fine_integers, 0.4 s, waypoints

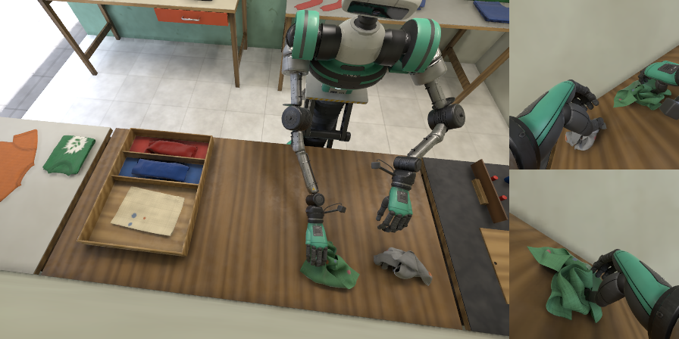R 741 -51 33, 58 10 -81, 81 2 58, 35, tips 15 22 124, 21 72 125, 4 71 126, -13 73 121, -28 74 109. L 617 135 167, 42 -14 -90, -90 8 -43, 26, tips 15 -26 124, 21 -68 125, 4 -67 125, -12 -68 122, -28 -70 109. Base. Camera 889 -288 962, -47 -5 -88, -12 99 1
74113,-5076,3288,18432,19468,6910,3455,1485,2199,12433,2108,7206,12520,370,7102,12551,-1286,7280,12121,-2753,7420,10927,61680,13521,16705,-19060,21351,-5779,2637,1498,-2592,12423,2074,-6755,12527,419,-6703,12542,-1215,-6812,12173,-2771,-6978,10931,0,0,0

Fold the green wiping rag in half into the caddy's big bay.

73825,-5037,2947,18430,19467,6913,2199,1495,2712,12442,2106,6591,12521,371,6168,12554,-1285,6609,12122,-2760,6654,10928,61683,13493,16642,-19062,21354,-5777,2646,1496,-2603,12424,2082,-6820,12520,417,-6696,12545,-1213,-6818,12170,-2714,-7016,10884,1,-5,0
